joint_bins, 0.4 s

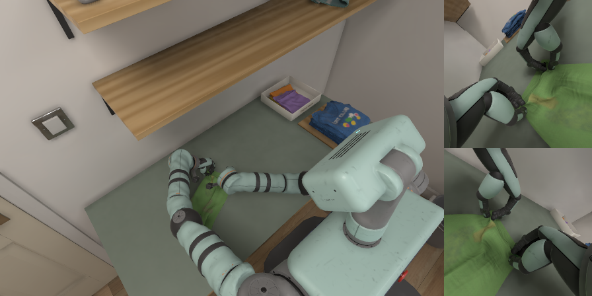R joints 48 0 -41 83 41 -141 145, 515 -13 792, 6 3 -100, 70 -71 2, 3, tips 14 33 102, 18 45 103, 4 51 103. L joints 77 22 -64 39 128 -71 -45, 604 27 792, -6 -2 -100, -11 99 -1, 3, tips 14 -34 101, 18 -47 103, 4 -52 104. Torso joints 215. Base. Camera 61 306 1720, 52 -34 -78, -62 -78 -7

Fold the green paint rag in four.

128 127 128 127 127 127 129 19 127 123 130 128 130 130 128 128 129 127 130 128 130 128 128 128 22 127 133 131 128 126 130 128 127 129 128 128 128 128
